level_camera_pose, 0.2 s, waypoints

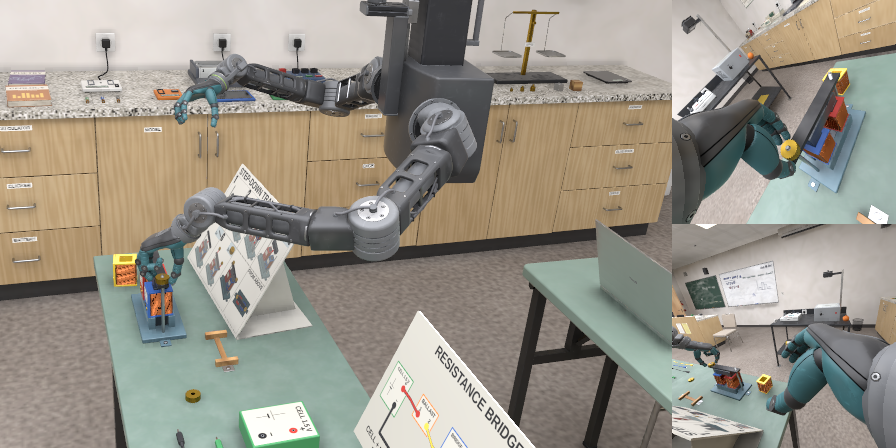R -323 678 2092, 11 69 -72, -89 -25 -38, 69, tips 15 5 124, 21 88 126, 4 89 125, -12 89 122. L -317 864 1542, -2 100 1, 96 3 -26, 34, tips 13 -23 124, 24 -72 125, 7 -72 125, -10 -41 66. Base. Camera 1024, 3 42 91, 100 -8 0
R419669773511569428411475462069t500500500i500500500m500500500r500500500 L421716635498600501596503474034t500500500i500500500m500500500r500500500 B500500500

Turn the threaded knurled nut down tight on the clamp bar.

R419669773511569429411475462069 L421716637498600501596503474035t502501500i500501500
